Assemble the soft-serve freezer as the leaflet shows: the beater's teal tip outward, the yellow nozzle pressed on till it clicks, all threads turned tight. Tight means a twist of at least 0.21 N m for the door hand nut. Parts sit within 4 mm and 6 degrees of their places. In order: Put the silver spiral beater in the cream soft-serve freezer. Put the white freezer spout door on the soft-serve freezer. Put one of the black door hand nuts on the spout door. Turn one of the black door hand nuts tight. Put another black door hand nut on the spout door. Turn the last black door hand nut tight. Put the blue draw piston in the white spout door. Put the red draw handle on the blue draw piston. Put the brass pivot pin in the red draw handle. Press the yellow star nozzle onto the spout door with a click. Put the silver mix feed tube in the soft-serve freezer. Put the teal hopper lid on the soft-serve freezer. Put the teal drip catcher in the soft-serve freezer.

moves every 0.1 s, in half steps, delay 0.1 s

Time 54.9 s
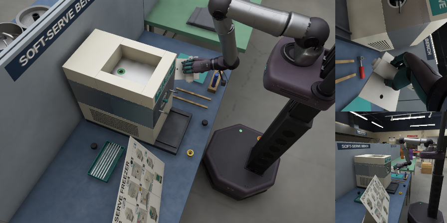C556 R545750482449571549415467459034t516520624i521569625m504569625r487569621l472588610e564639463

B440521504
B443520504
B448519503
B455517502
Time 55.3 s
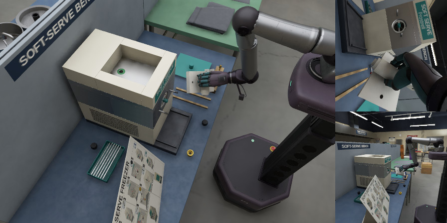C556 R564750460448570549415467458034t516520624i521569625m504569625r487569621l472588610e584640442

B463514502
B472510502
B482506501
hold
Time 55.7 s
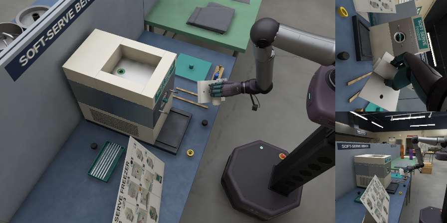C556 R577750446448570548416467457034t516520624i521569625m504569625r487569621l472588610e596640428

Rt498537487i499480494r501495499
hold
hold
hold
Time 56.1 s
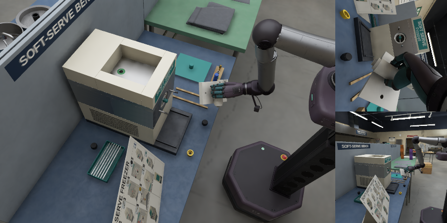C556 R578751446448571548416467457034t515520624i521569625m504569625r488569622l472588610e597640427

hold
hold
hold
R480490481512490506500
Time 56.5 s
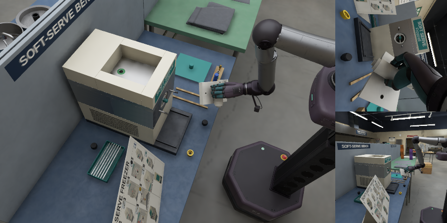C556 R578750445448571548416467457034t515520624i521569625m504569625r488570622l472588610e597639427

R457482460525482513500
R439476442535476515500
R432476439538474517500
R432476439540472518500
